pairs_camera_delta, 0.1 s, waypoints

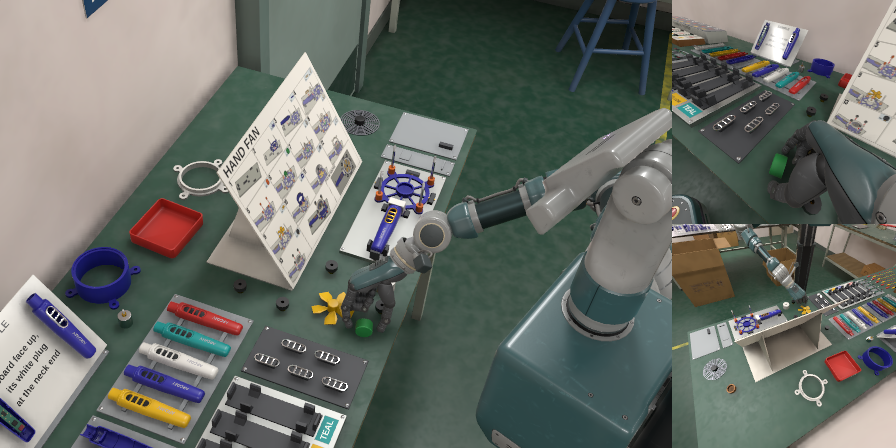R 55 189 1478, -10 94 33, -99 -12 4, 28, tips 15 17 124, 15 76 125, 6 44 74, -10 41 66, -21 39 59. Base. Camera 1963, 5 -69 -72

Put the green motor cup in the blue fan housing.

position x=+0 y=+1 z=+0 rotation rx=-6.6 ry=-0.7 rz=+0.2 grip=-1 thumb thumb_x=+0 thumb_y=+1 thumb_z=+0 index index_x=+0 index_y=+0 index_z=+0 middle middle_x=+0 middle_y=+0 middle_z=+0 ring ring_x=+0 ring_y=+0 ring_z=-1 little little_x=+0 little_y=+0 little_z=+0
